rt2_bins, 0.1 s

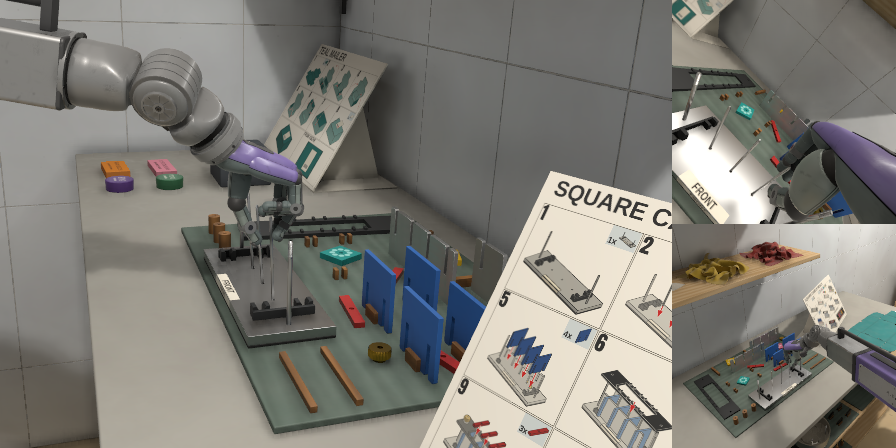R 722 -240 919, 11 0 -99, 99 5 11, 14, tips 14 27 122, 17 58 122, 4 52 121, -9 31 78, -19 32 70. Base. Camera 388 -1070 1229, 43 84 -32, 90 -44 4

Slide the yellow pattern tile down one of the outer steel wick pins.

0 129 128 132 128 128 128 221 128 128 128 128 128 128 128 128 128 128 128 128 128 128 128 128 128 128
